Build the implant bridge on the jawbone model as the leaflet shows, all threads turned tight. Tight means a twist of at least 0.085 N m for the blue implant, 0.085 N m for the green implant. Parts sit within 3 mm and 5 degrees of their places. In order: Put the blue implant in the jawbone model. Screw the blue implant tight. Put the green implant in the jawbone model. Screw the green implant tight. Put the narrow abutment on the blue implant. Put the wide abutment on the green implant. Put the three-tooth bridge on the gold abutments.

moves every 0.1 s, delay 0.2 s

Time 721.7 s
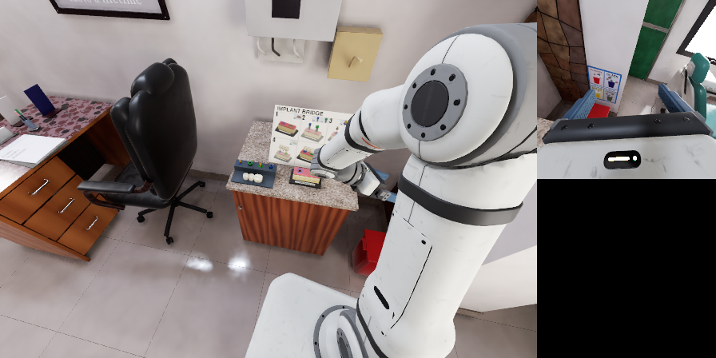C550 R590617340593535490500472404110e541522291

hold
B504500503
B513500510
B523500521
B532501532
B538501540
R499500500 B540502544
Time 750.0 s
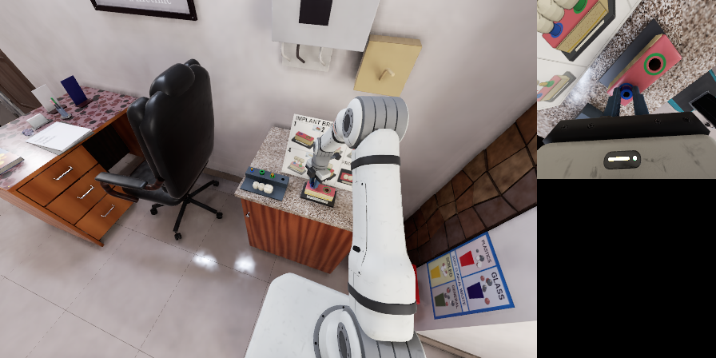C550 R550687398500600500548500412019e548559336

R500500500500545500500
R500500500500554500500
R500500500500555500500
R500500500500555500500
R500500500500556500500
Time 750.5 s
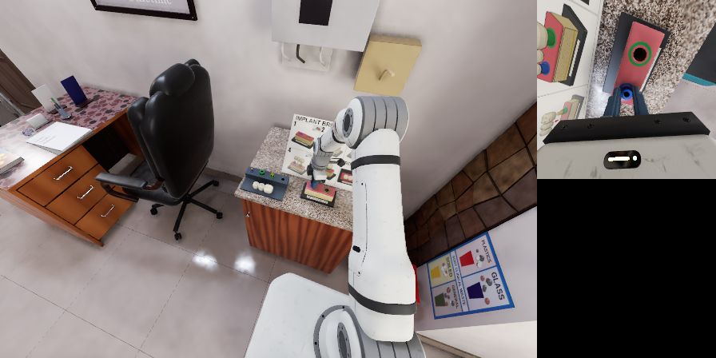C550 R550687398500600500484500401019e548559336

R500500501500556500500
R500500501500556500500
R500500501500556500500
R500500501500556500500
R500500501500556500500
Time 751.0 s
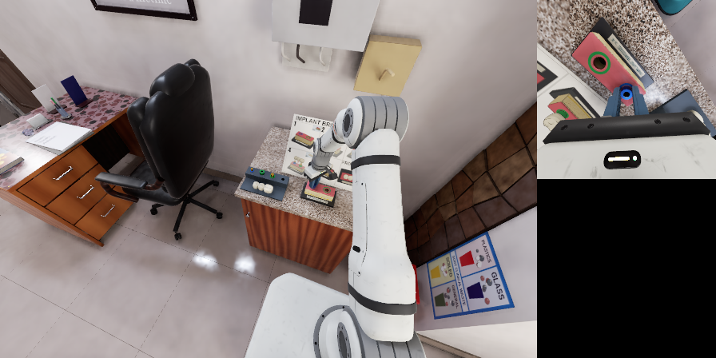C550 R550688398500600500406500465019e548559336

R501500501500556500500
R501500501500556500500
R501500501500556500500
R501500501500555500500
R501500501500555500500
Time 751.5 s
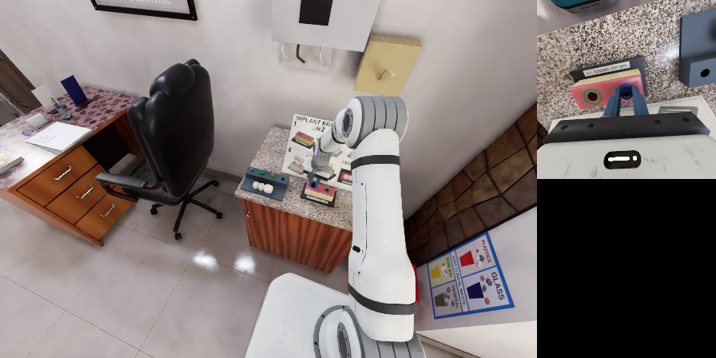C550 R550688398500600500416500555019e548559336

R501500501500556500500
R501500500500556500500
R501500500500556500500
R501500500500556500500
R501500500500556500500
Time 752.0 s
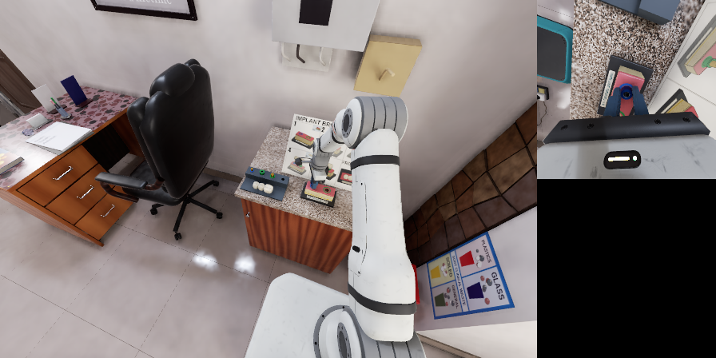C550 R550688398500600500505500600019e548559336

R501500500500557500500
R500500500500557500500
R500500501500553500500
R501500501500533500500
R501500500500513500500
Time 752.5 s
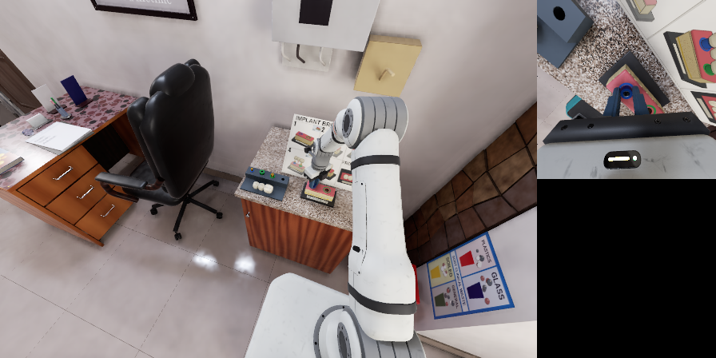C550 R550688398500600500593500537020e548559336

hold
hold
R501500500500500500510
hold
hold
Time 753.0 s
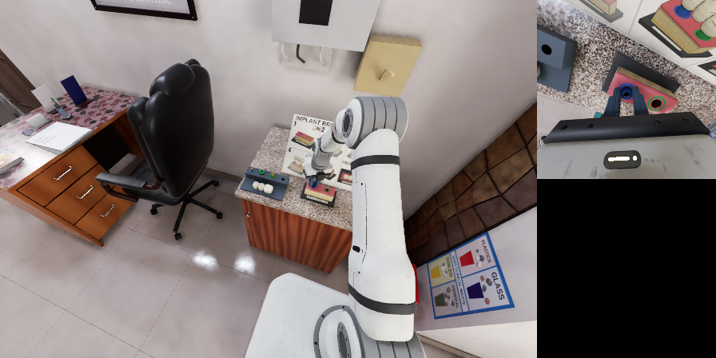C550 R550688398500600500598500518019e549559336

hold
hold
hold
R500494500500494500500
R499488500500486500513
R494485502500474500500
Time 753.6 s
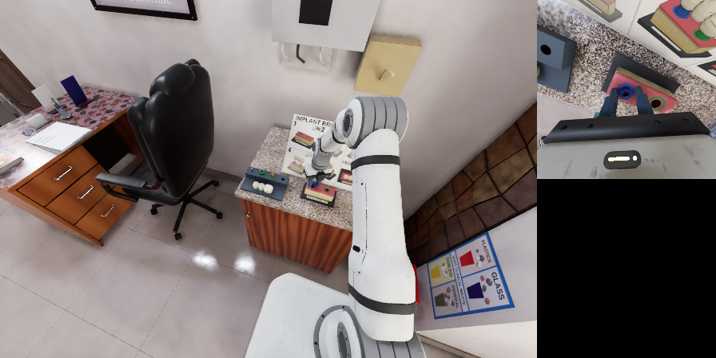C550 R550688398500600500598500519029e549559336

R486486505500463500500
R473489510500454500500
R461493514500448500500
R453497517500445500500
R450499519500444500500
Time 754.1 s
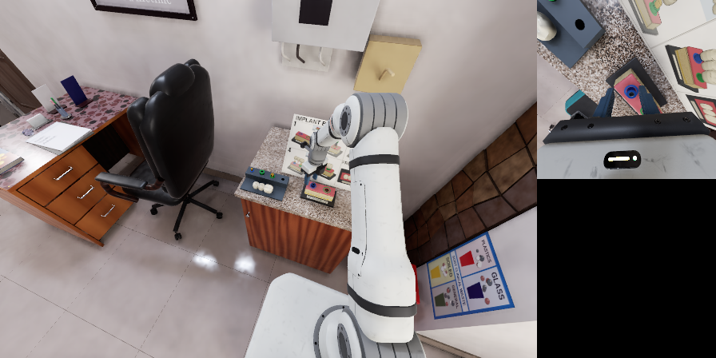C550 R544681400500600500575500567042e545557335

R449500519500444501500
R449500519500444501500
R449500519500445501500
R450500519501445501500
R453501517501444501500
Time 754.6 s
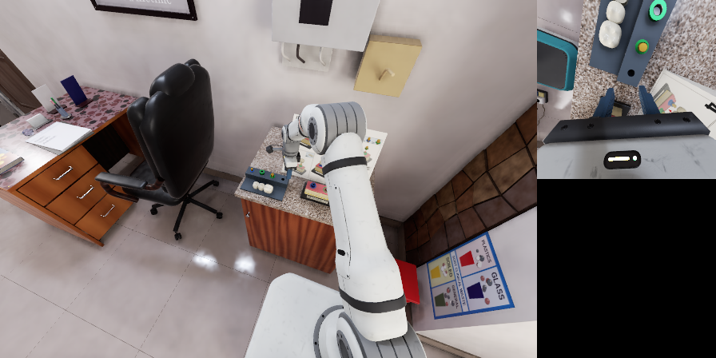C550 R515680411500600500469500595042e527567339

R458502515500445500500
R466504513500450500500
R474506510500457501500
R485507506501470501500
R494507502501482500500
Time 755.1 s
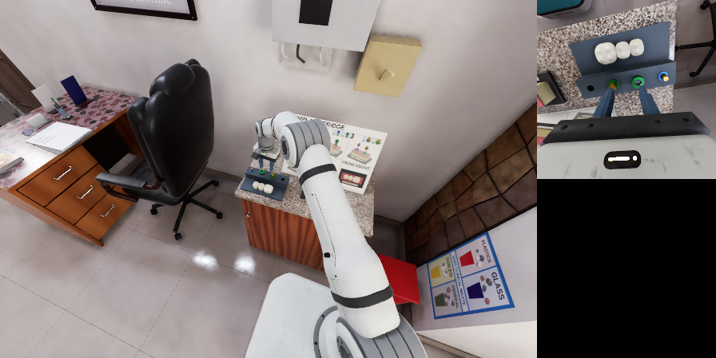C550 R494682419500600500406501535042e518577342

R498504501500491500500
hold
hold
hold
hold
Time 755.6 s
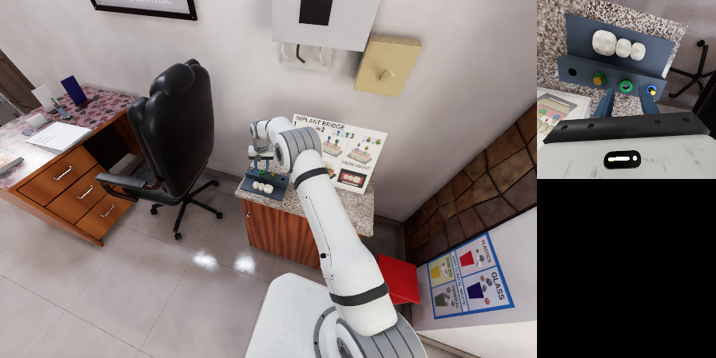C550 R490684421500600500400500503042e516582343

hold
R500505500
R500510500
R500515500
R500516500501500500500
R500514499
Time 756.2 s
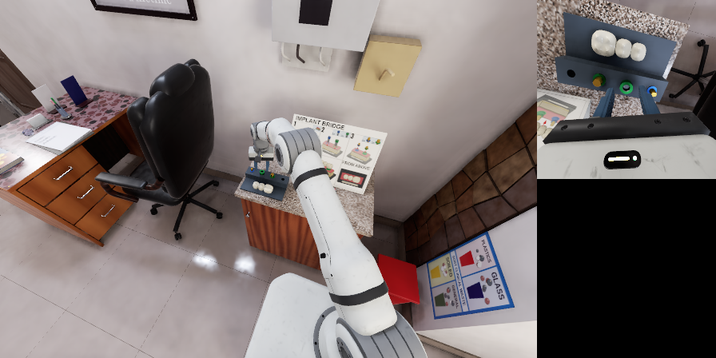C550 R490687421500600500400500503042e515585344

R500509500
hold
hold
R500499499500500500460
R500500499500500500460
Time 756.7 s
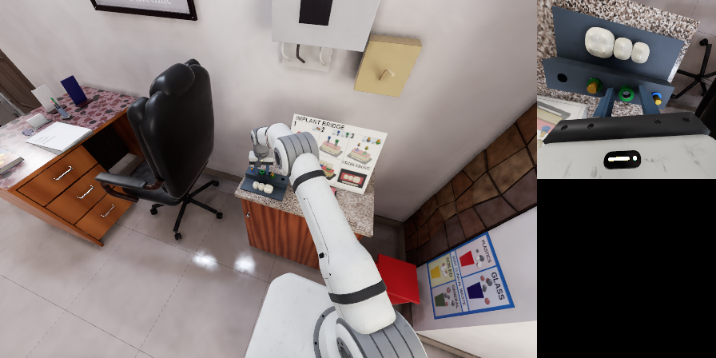C550 R490693421500600500400500503042e515587344

R500500500500500500460
R500500500500500500467
hold
hold
hold
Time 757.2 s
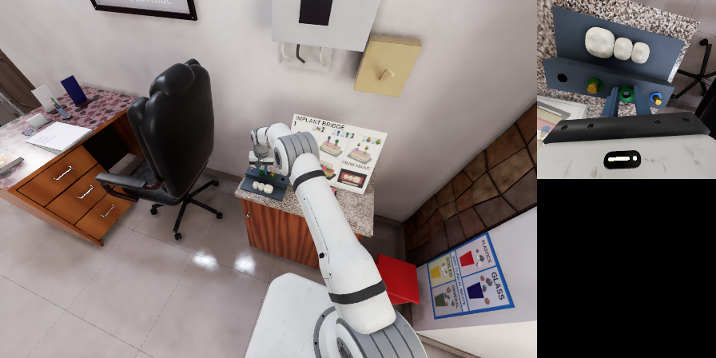C550 R490693421500600500400500503024e515587344

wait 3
R500492500
R500483500
R500469500500497500500
R502461499500493500500
R512461495500482500500
R525469490500470500500
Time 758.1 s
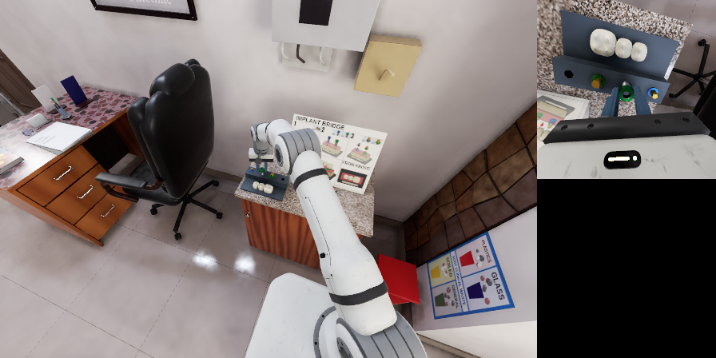C551 R490683421500600501400500500024e516579342

R541480485499459500500
R552490481499451500500
R558496478500446500500
R559498477500444500500
R558499478500444499500
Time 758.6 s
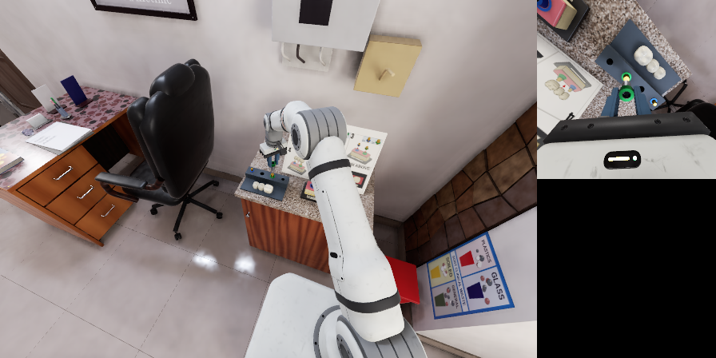C550 R506672415499600500418500443024e525565337

R558500478500444499500
R558500478500444500500
R558499478500445500500
R556501479501445500500
R553503480501445500500
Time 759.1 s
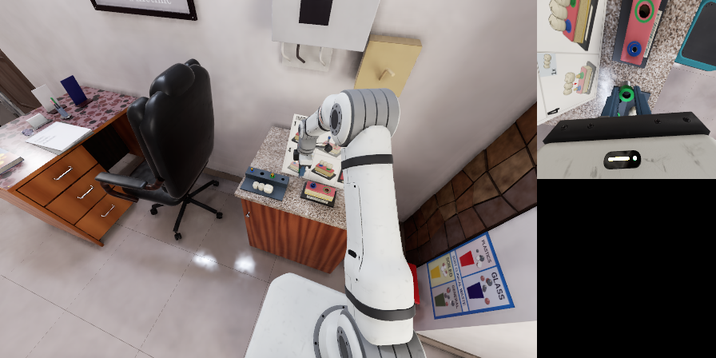C550 R541671401499600500518500402024e545551331

R544506483500449499500
R533509487500456499500
R519511493500468499500
R508510497500480500500
R502506499500490500500
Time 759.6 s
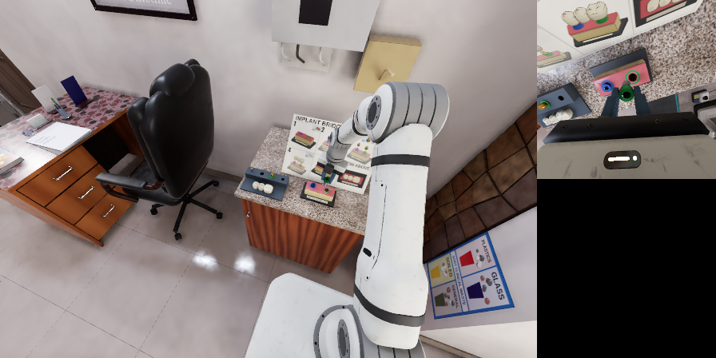C550 R564675393500600500589500454024e556550328

hold
hold
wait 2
R500501500
R500503499
R500507499
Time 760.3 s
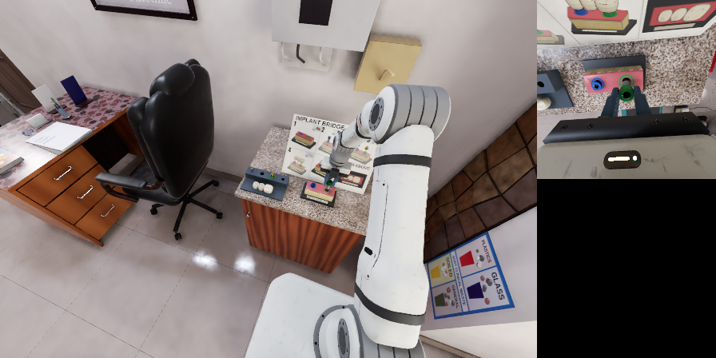C550 R566677392500600500594500465024e557551329

R500510500
R500513500
R500513500
R500512500
R500510500
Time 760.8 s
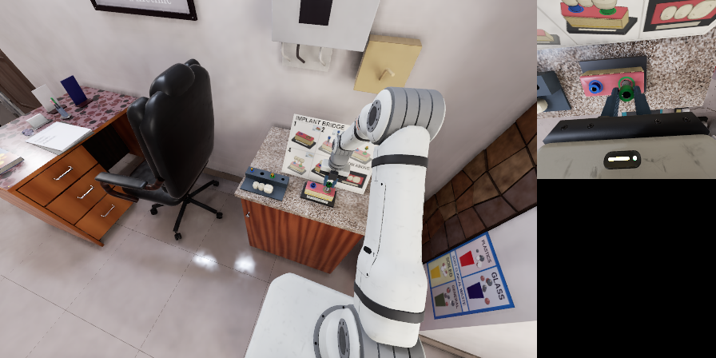C550 R566682392500600500594500465024e557554332

R500508500
R500504500
R501502500
hold
hold
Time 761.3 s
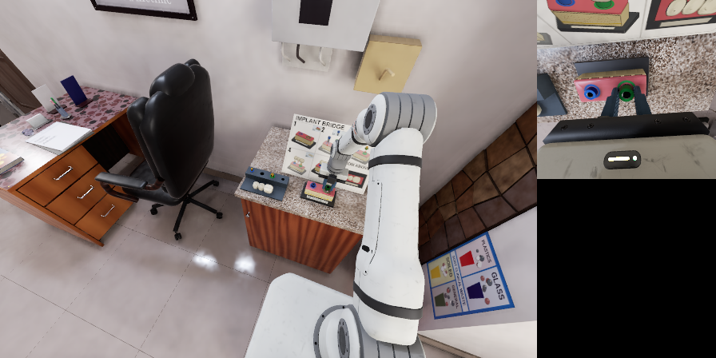C550 R566686392500600500594500465024e557556333

R501501500500523500500
R501501500500547500500
R501501500500556500500
R501501500500556500500
R501501500500556500500
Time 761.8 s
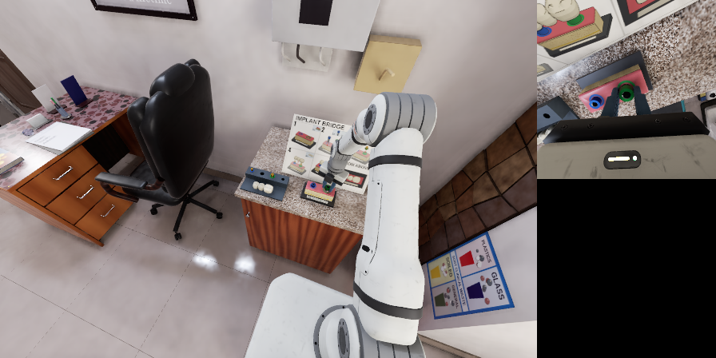C550 R566686392500600500562500422024e557556333

R501501500500556500500
R501501500500557500500
R501501500500557500500
R501501500499556500500
R501501500499556500500
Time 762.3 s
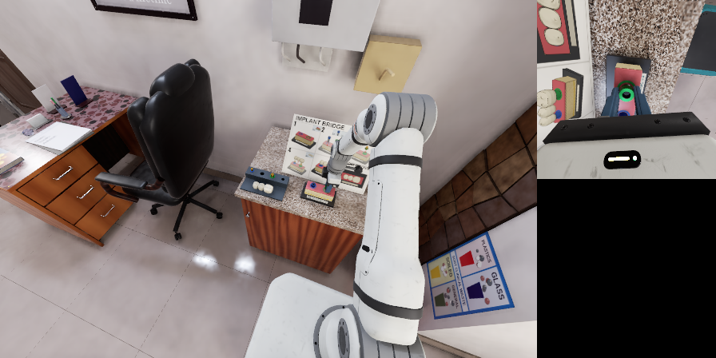C550 R566686392500600501463500407024e557556333

R501501500499557500500
R501501500499557500500
R501501500499556500500
R501501500500556500500
R501501500500557500500
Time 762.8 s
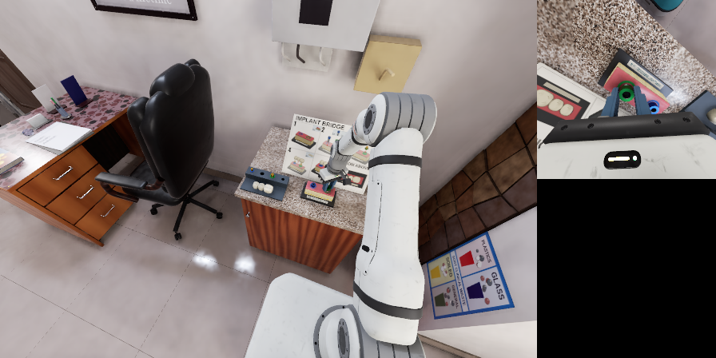C550 R566687392500600500401500485024e557556333

R501501500500557500500
R501501500500556500500
R501501500500556501500
R501501500500557500500
R501501500500557500500
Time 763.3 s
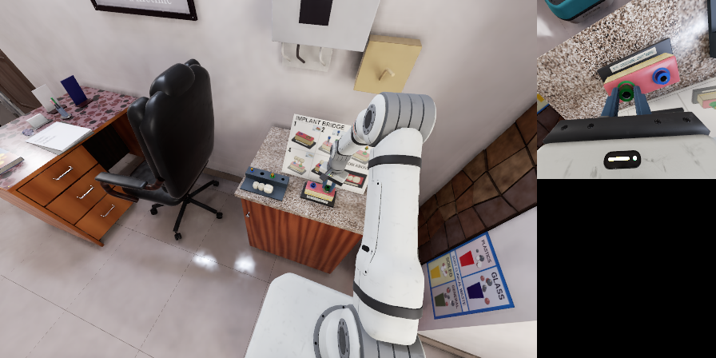C550 R566687392500600500437500578024e557556333

R501501500500556500500
R501501500500556500500
R501501500500557500500
R501501500500557500500
R501501500500556500500
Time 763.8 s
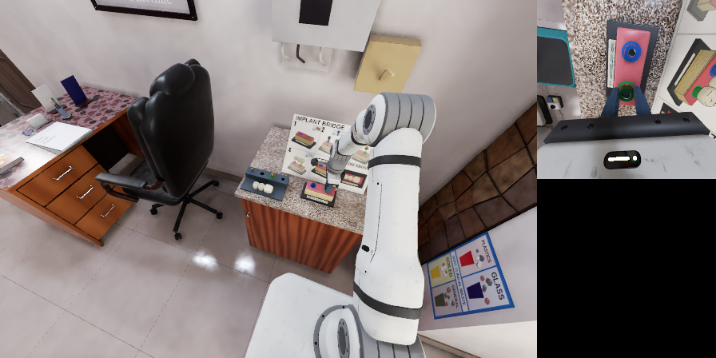C550 R566687392500600500526500596024e557556334

R501501500500556500500
R501501500500556500500
R501501500500553500500
R501501500500534500500
hold
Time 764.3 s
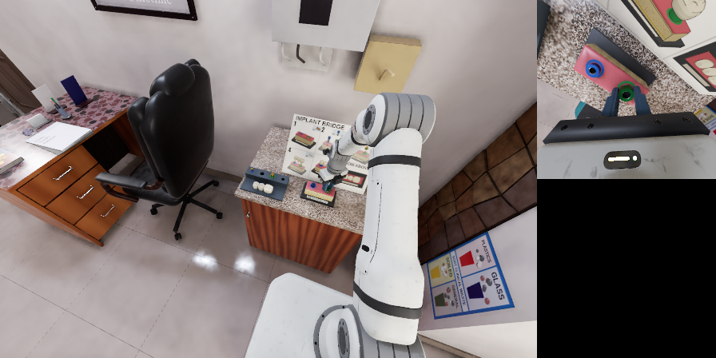C550 R566687392500600500598500517024e557556334

hold
hold
R500500500500500500510
R500500500500496500500
R501500500500477500500
R500500500500456500500
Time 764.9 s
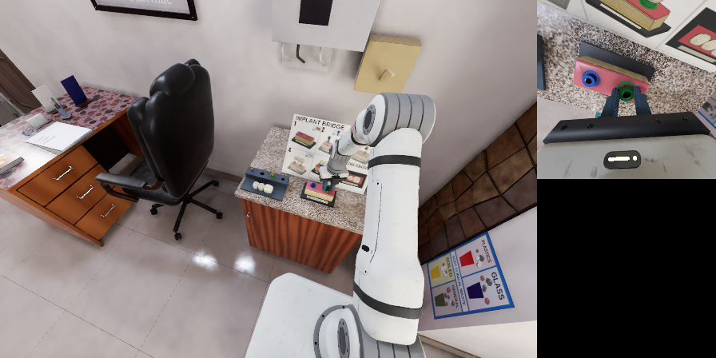C550 R566687392500600500600500507024e557556334

R500499500500446500500
R500499500500445500500
R500499499500445500500
R500500499500444501500
R500500500500444501500
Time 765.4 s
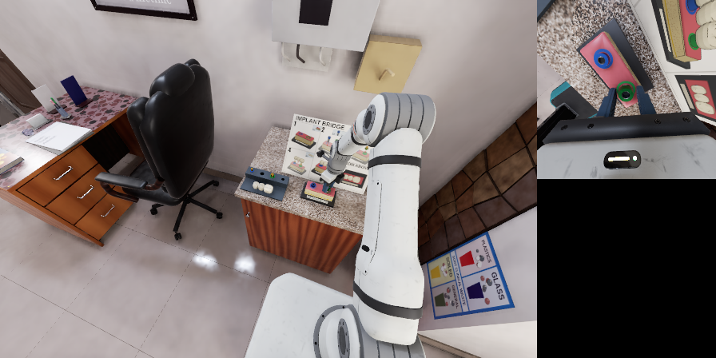C550 R566687392500600500560500580034e557556333

R500499500500444500500
R500499500500444500500
R500499500500444500500
R500500500500444500500
R500500500500444500500
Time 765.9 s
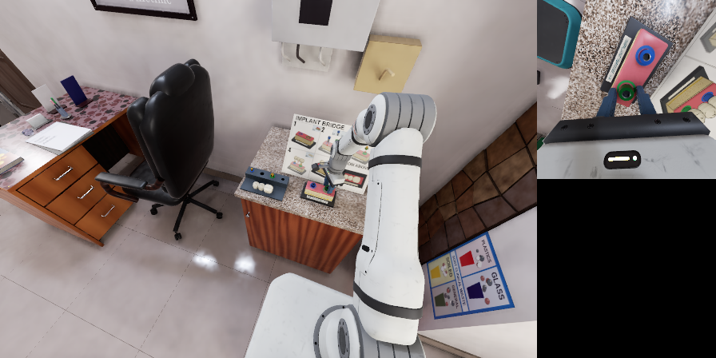C550 R566687392500600500461500592034e557556333

R500500499500445500500
R500499499500445500500
R500499500500444500500
R500499500500444500500
R500500500500444500500
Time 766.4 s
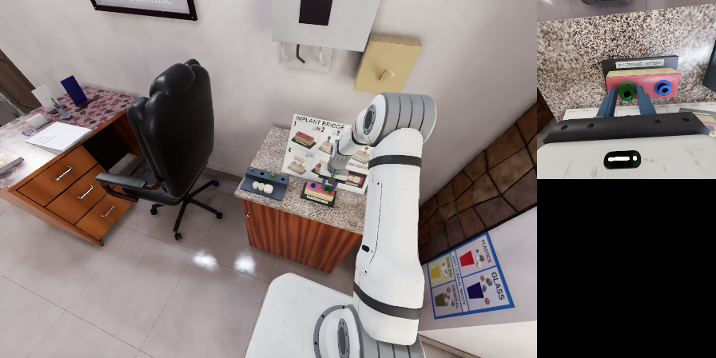C550 R566687392500600500401500512034e557556333

R500500500500444500500
R500499500500444500500
R500499500500444500500
R500499500501445501500
R500500500500448501500
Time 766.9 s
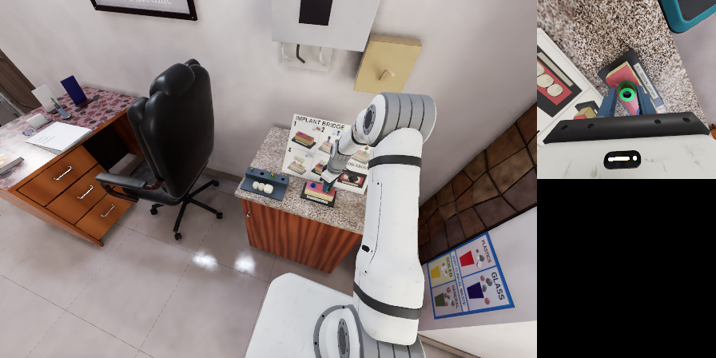C550 R566686392500600500440500420034e557556333

R500500499500467500500
hold
R500499500
R500499500500500500466
hold
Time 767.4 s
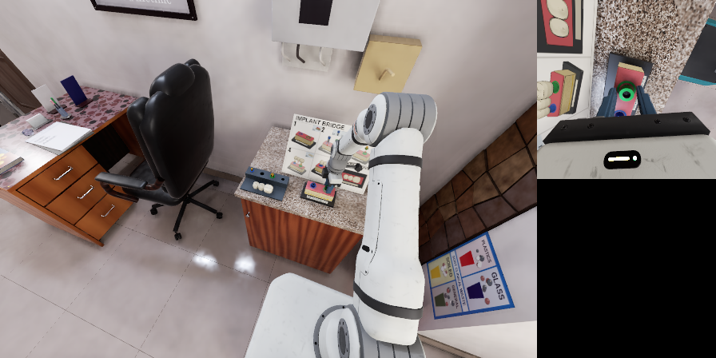C550 R566686392500600500496500400034e557556333

hold
R500500500
R500500500500504500500
R500500500500523500500
R500500500500544500500
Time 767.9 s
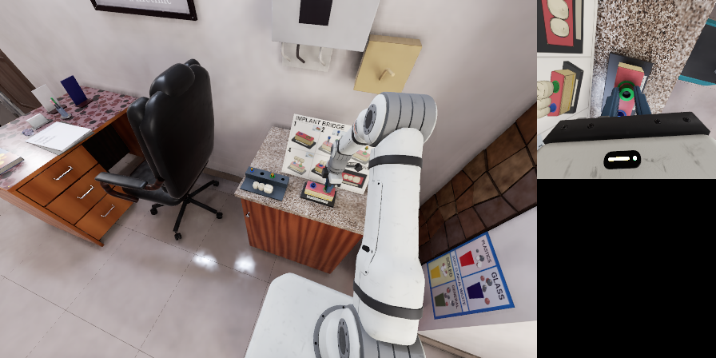C550 R566686392500600500496500400024e557556333

R500500500500554500500
R500500500500556500500
R500500500500556500500
R500500501500556500500
R500500501499556500500
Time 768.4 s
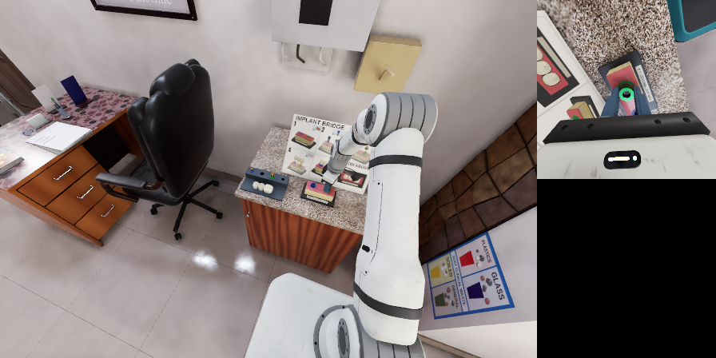C550 R566686392500600500422500438024e557556333

R500500501499556500500
R501500501500556500500
R501500501500556500500
R501500501500555500500
R501500501500555500500
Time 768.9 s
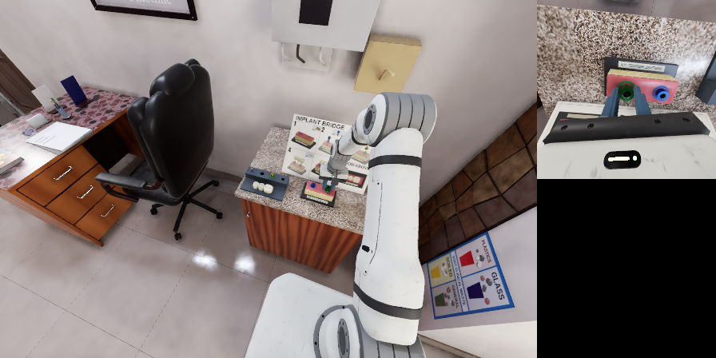C550 R566686392500600500407500537024e557556333

R501500501500556500500
R501500501500556499500
R501500500500556500500
R501500500500556500500
R501500500499556500500
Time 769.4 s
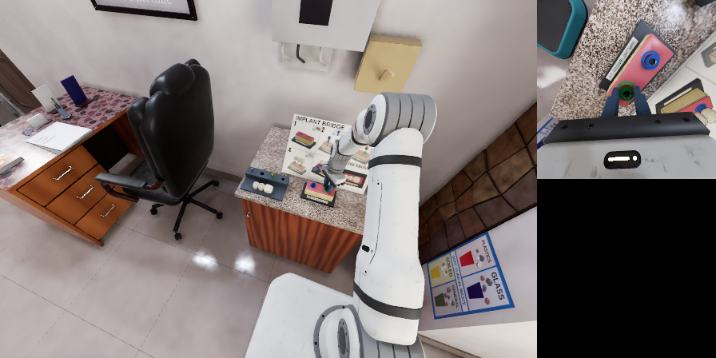C550 R565687392500600500475500597024e557556333

R501500500499556500500
R501500500499556500500
R501500500499556500500
R501500500499556500500
R501500499500552500510
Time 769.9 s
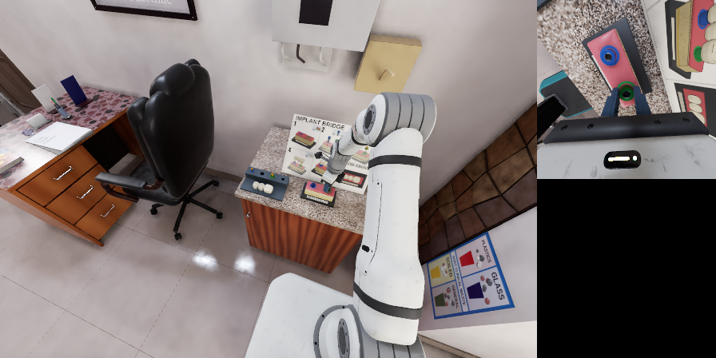C550 R565687392500600500572500570024e557556333

R501500499500532500500
R501500499499511500500
hold
R500500500500496500500
R500500500500477500500
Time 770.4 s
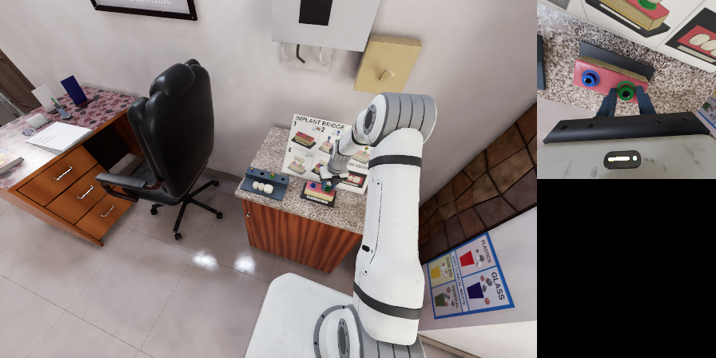C550 R566687392500600500600500507034e557556334

R500500500500456500500
R499500500500446500500
R499500500500444500500
R500499500500444500500
R500499500500444500500
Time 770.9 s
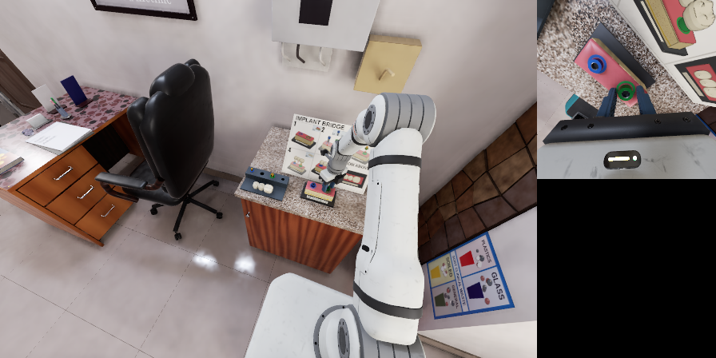C550 R566687392500600500575500566034e557556334

R500500499500444501500
R500500499500445501500
R500500500500445500500
R500500500501444500500
R500500500500444500500
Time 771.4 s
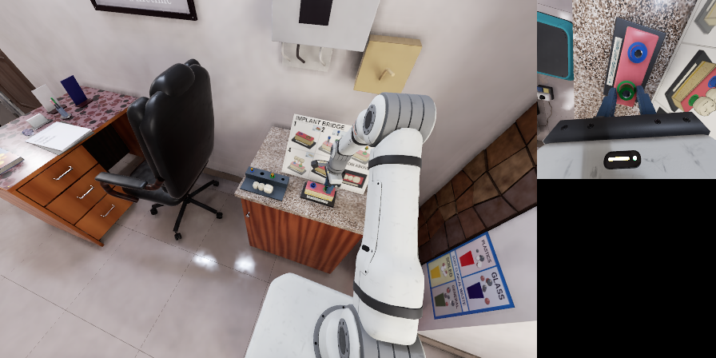C550 R566687392500600500481500598034e557556334

R501499500500444500500
R500500500500444500500
R500500500500444500500
R500500500500444500500
R500499500500445500500
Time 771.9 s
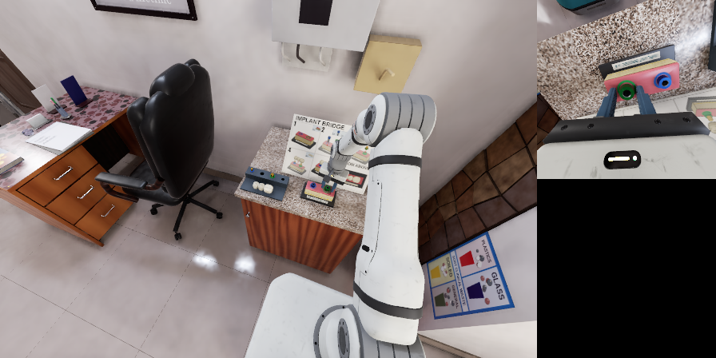C550 R566687392500600500405500532034e557556334

R500499499500445500500
R500500499500444500500
R500500500500444500500
R500500500501444500500
R499500500501444500500
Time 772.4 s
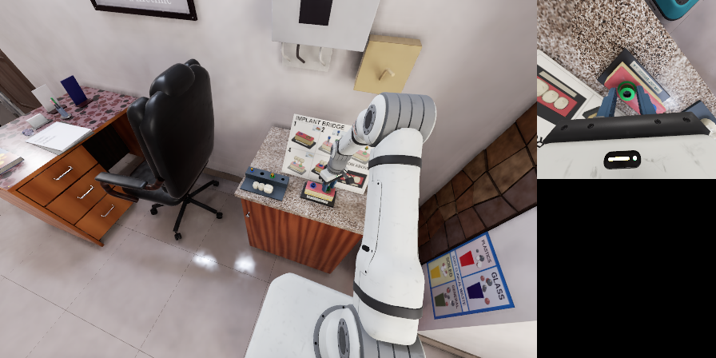C550 R566687392500600500425500434034e557556334

R500500500500448500500
R500500500500468500500
R500500500500488500500
hold
hold
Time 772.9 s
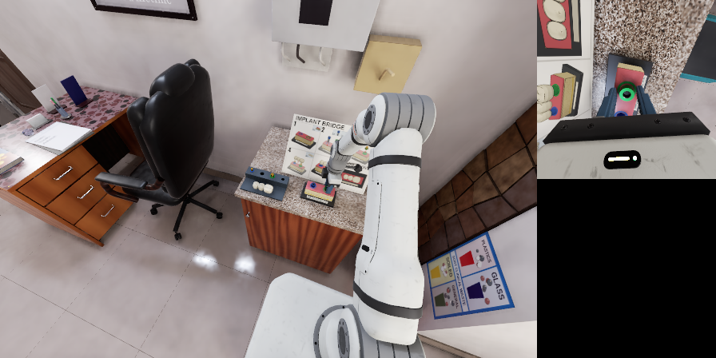C550 R566687392500600500496500400034e557556333

R500499500500501500466
hold
hold
hold
R500500500500504500500
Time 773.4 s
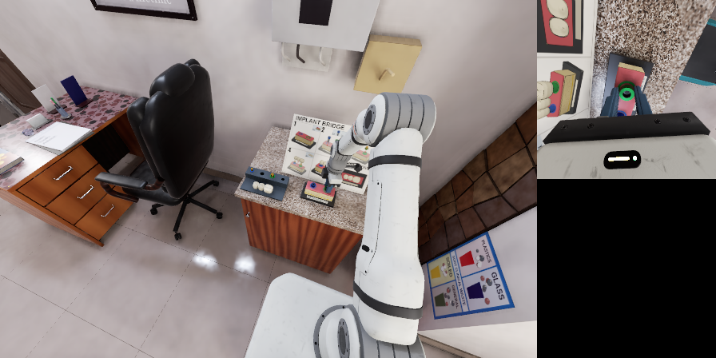C550 R566687392500600500496500400025e557556334

R500500500500523500500
R500500500500544500500
R500500500500554500500
R500500500500555500500
R500500500500556500500
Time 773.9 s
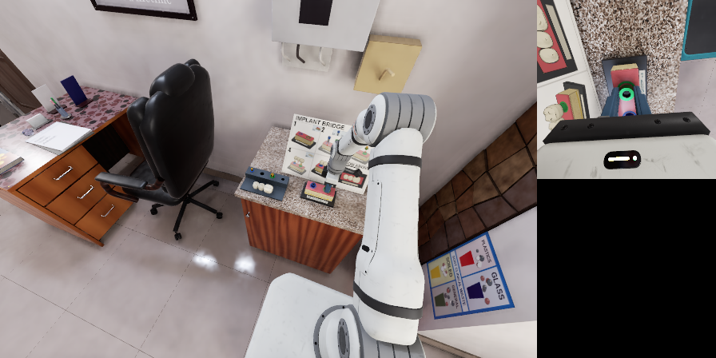C550 R566687392500600500445500417024e557556334

R500500500500556500500
R500500501500556500500
R501500501500556500500
R501500501500556500500
R501500501500556500500
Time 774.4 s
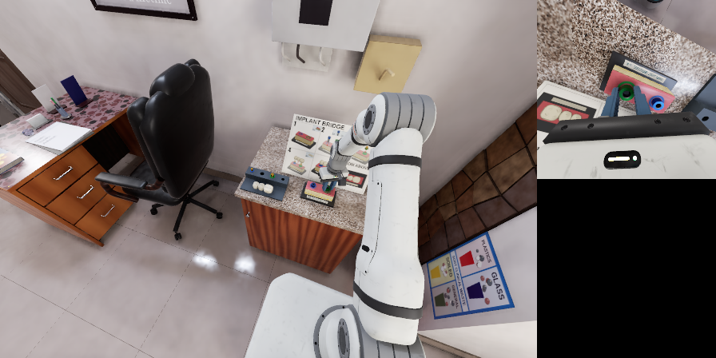C550 R565687392500600500400500496024e557556334

R501500501500555500500
R501500501500555500500
R501500500500556500500
R501500500500556500500
R501500500500556500500
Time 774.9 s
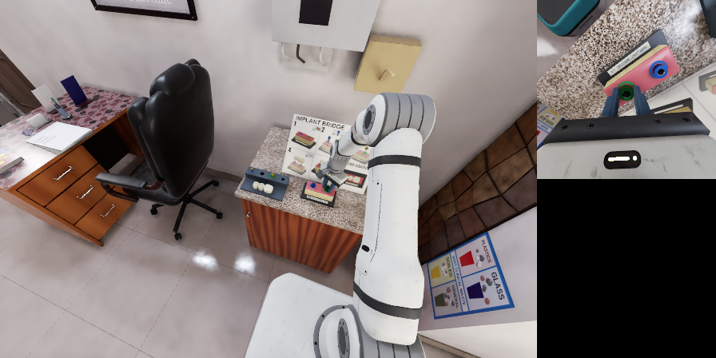C550 R565687392500600500455500589024e557556334

R501500500500556500500
R501500500500556500500
R501500500500556500500
R501500500500556500500
R501500500500556501500
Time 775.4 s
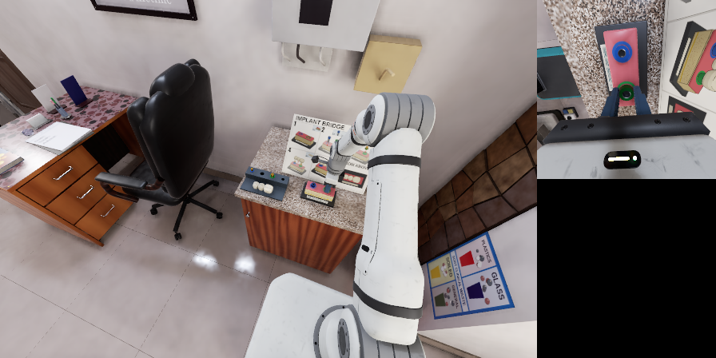C550 R565687392500600500555499583024e557556334

R501500500500556501500
R501500500500552500510
R501500500499532500500
R501500499499512500500
R500500499500502500500
